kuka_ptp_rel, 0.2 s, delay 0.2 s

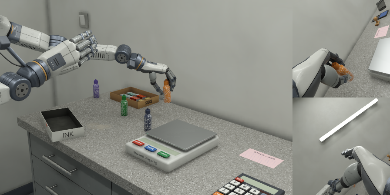R joints 20 66 -35 131 -107 -13 -116, 398 -54 408, 9 99 7, 90 -11 42, 96, tips 15 -12 123, 21 106 124, 4 106 125, -13 107 122, -28 104 102. L joints 58 36 -51 51 42 -30 20, 689 313 156, 37 2 -93, -93 -5 -37, 25, tips 15 -26 124, 21 -67 125, 4 -67 125, -12 -62 122, -27 -64 109. Torso joints 740. Camera 604 -1064 595, 0 95 -32, 100 0 1

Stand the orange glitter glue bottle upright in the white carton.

R: PTP_REL {A1 0.31, A2 0.06, A3 -0.19, A4 -0.04, A5 0.28, A6 0.00, A7 -0.12}
L: PTP_REL {A1 -0.03, A2 -0.11, A3 0.53, A4 0.00, A5 -0.02, A6 -0.27, A7 -0.43}
L: GRIP(10.6)
SET_torso({t1 16.0})
